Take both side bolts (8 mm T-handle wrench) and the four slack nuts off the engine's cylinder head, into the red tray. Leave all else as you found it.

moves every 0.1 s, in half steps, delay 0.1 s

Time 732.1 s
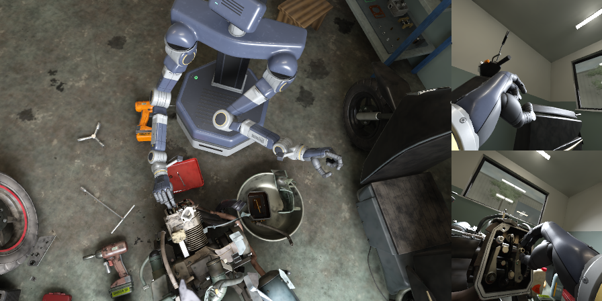C567 R479824315539543419484416448016t514532624i524563625m506563625r490540566l479539559e455818444 L628741329557496418460586468012t518472606i517434608m506457574r490460566l478461560e533797406

R504500496513516471500
R505502492
R505502494
R502500496t501504500i500497500m500495499
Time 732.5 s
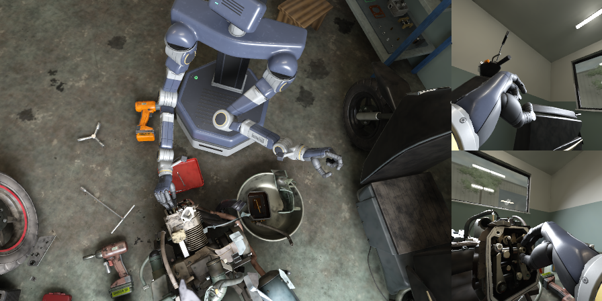C567 R479825314539543419464426443016t514532624i524562625m506563626r490540566l479539559e464821447 L628741329557496418460586468012t518472606i517434608m506457574r490460566l478461560e533797406

Ri500497500
Rt500504500i500496500m500495500
Rt500502500i500496500m500496500
Rt500499500i500496500m500496500
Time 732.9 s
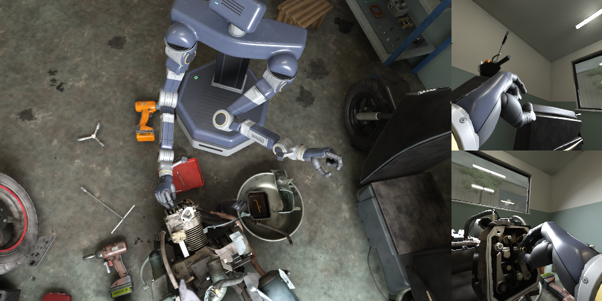C567 R480825313539543419464425444008t515535624i524558625m506557625r490540566l479539559e464821446 L628741329557496418460586468012t518472606i517434608m506457574r490460566l478461560e533797406

Ri499501500m500495500
Rm500495500
Rt500504499i499498499m500499499
Rt501511497i499494498m500497497r500500498l500500499
Rt502516495i499491498m499494496r500500497l500500497
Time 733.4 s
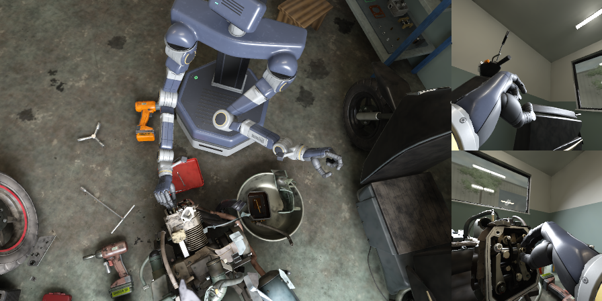C567 R479825313539543418464425444007t515534624i523558625m506554626r490540566l479539559e464821446 L628741329557496418460586468012t518472606i517434608m506457574r490460566l478461560e533797406

Rr500500497
R502498500t502515495i498491497m500493497r500500497l501500498
Rr500500497l501501498
Ri498490496m500494497r500500497l501501498
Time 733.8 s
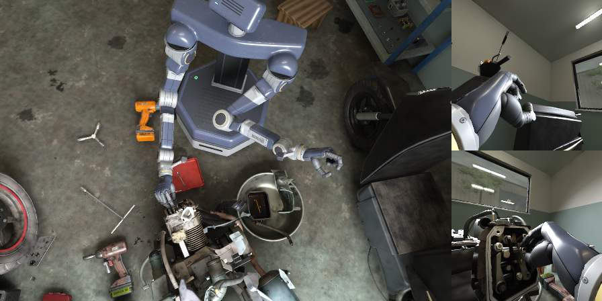C567 R479825313539543419464425444003t514537624i524557625m506552624r490540562l479539556e464821446 L628741329557496418460586468012t518472606i517434608m506457574r490460566l478461560e533797406

Rt502515494r500500497l500500498
R504496500497496506500r500501497l500500498
R502496500484482534500
R502496500469466565500t503515495l500501498
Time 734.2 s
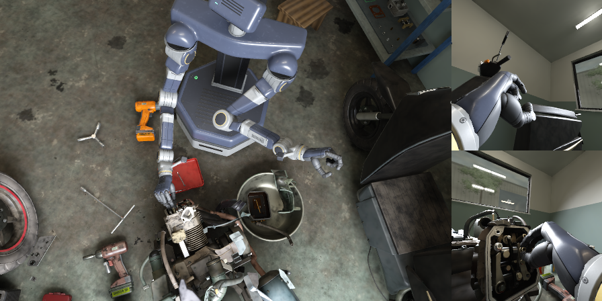C567 R479825313539543419466424444003t514537624i524557625m506552624r491540559l479540553e463821446 L628741329557496418460586468012t518472606i517434608m506457574r490460566l478461560e533797406

R502498500461458580500m500495498r499501498
R502500500461456584500t503514495i498491497m500496498
R502500500463456584500t502513496i498492497m500498499r499501499l500501499
R502500500463456582500t502514495i498490496m500497498r500502499
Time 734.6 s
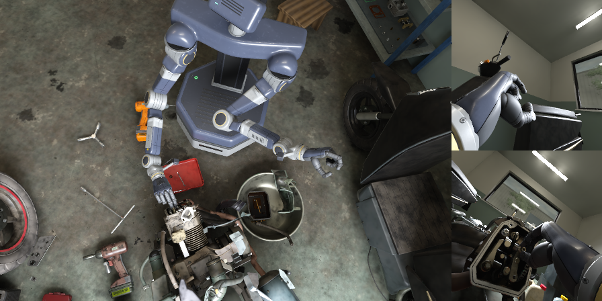C567 R479825313538542418526410466003t515537624i524557625m506552624r490541556l479541552e449813437 L628741329557496418460586468012t518472606i517434608m506457574r490460566l478461560e533797406

R502500500463456582500t501515495i498487495
R502500500463456582500t500514495m500497498
R502502502463456582500
R502502502461456582500
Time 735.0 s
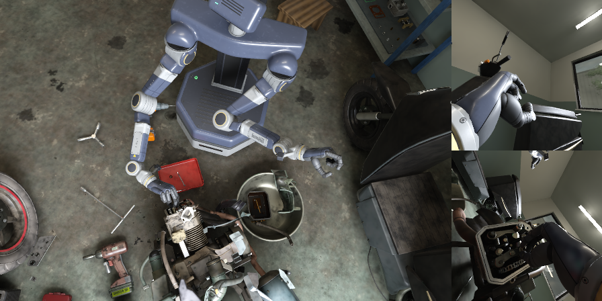C567 R479825313539543418580441507002t516538624i525558626m506552624r490543556l478542551e440800424 L628741329557496418460586468012t518472606i517434608m506457574r490460566l478461560e533797406

R500502500461456582500
R500502500463458582500
R500502500463460582500
R498502500461458582500
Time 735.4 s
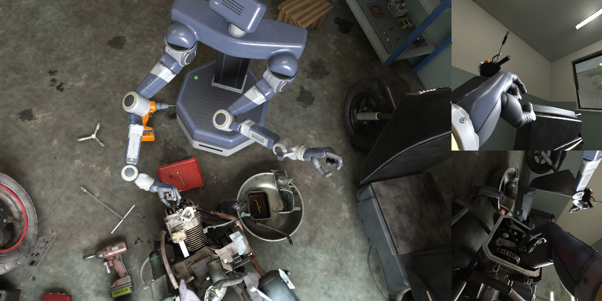C567 R480824313540543419589504546002t515538624i525558625m506552624r490543556l478542551e435786415 L628741329557496418460586468012t518472606i517434608m506457574r490460566l478461560e533797406

R496502500461458584500
R496502500461458584500
R496502500459458582500
R496502500459458582500
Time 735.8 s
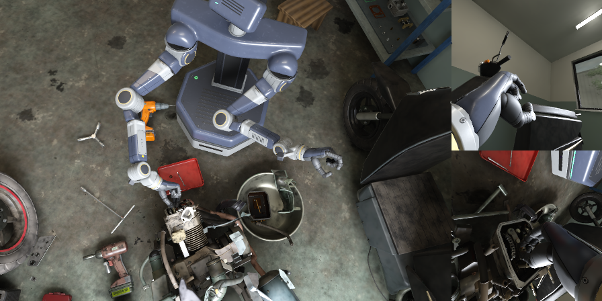C567 R480824313540543419548565559002t515538624i525557625m506552624r490543556l478542551e431773411 L628741329557496418460586468012t518472606i517434608m506457574r490460566l478461560e533797406

R494500497459460582500
R494500497459460580500t504515495m500497499
R494498497459458580500
R496496498463462576500t503512496i498491497m500498499
